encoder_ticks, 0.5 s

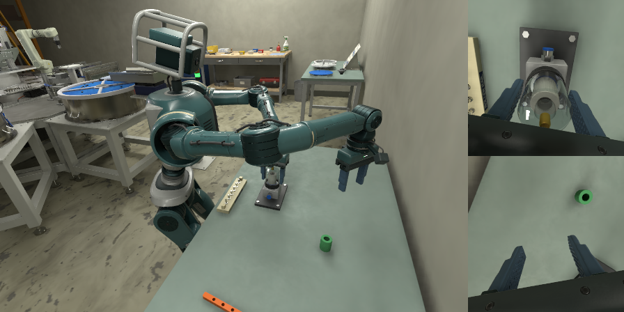R joints 109 44 -109 68 -75 90 -90, 560 -338 190, 0 0 -100, -93 -37 0, 62. L joints 92 -8 -97 84 93 -84 149, 364 -133 88, 0 1 -100, 84 -55 0, 64. Torso joints 425. Base. Camera 194 -926 645, 3 87 -49, 100 -6 -5
3291,2552,809,2826,1190,3073,1022,62,3098,1952,948,3001,3106,1096,3741,64,425,0,0,2048

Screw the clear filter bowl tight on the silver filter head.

3290,2552,809,2824,1190,3074,1021,62,3097,1951,949,2998,3107,1095,3741,22,425,0,0,2048
